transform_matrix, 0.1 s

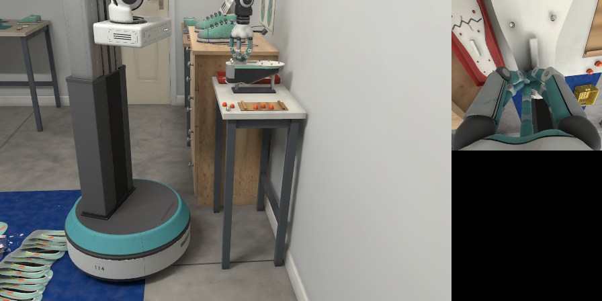R 481 277 972, 0 0 -100, -67 -74 0, 11, tips 0 -13 145, 13 -4 145, 8 11 146, -8 11 145, -12 -4 145. Camera 830 -1531 1379, -20 88 -43, 97 23 3
matrix: 0.740 -0.673 0.000 0.481 -0.672 -0.740 0.004 0.277 -0.002 -0.003 -1.000 0.972; gripper: 0.011; thumb: 0.000 -0.013 0.145; index: 0.013 -0.004 0.145; middle: 0.008 0.011 0.146; ring: -0.008 0.011 0.145; little: -0.012 -0.004 0.145

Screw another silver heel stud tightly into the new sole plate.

matrix: 0.901 -0.434 -0.003 0.481 -0.434 -0.901 0.001 0.277 -0.003 0.000 -1.000 0.975; gripper: 0.012; thumb: 0.000 -0.014 0.145; middle: 0.008 0.011 0.144; ring: -0.008 0.010 0.145; little: -0.013 -0.004 0.145
